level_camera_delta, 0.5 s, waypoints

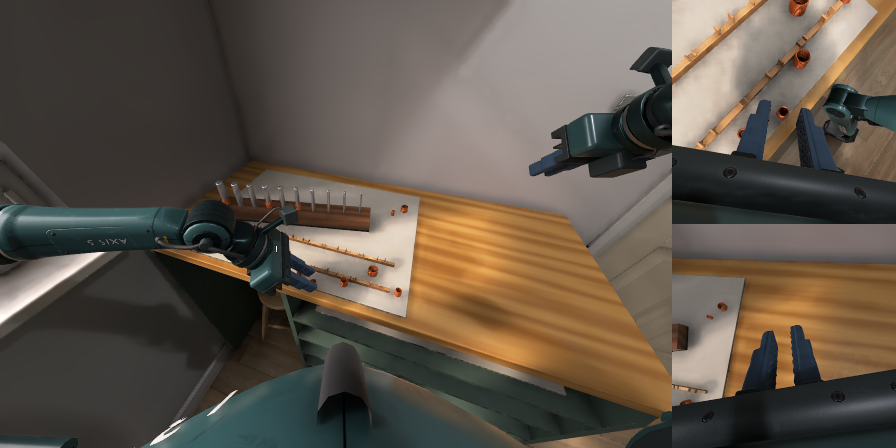R 361 187 351, 2 76 64, 100 0 -2, 15. L -55 384 262, 60 79 11, 19 -1 -98, 27. Base. Head 1 42. Camera 419, 0 67 74, 100 0 0

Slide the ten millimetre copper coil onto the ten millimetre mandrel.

R500500500 L506509500500500500500 B500500500
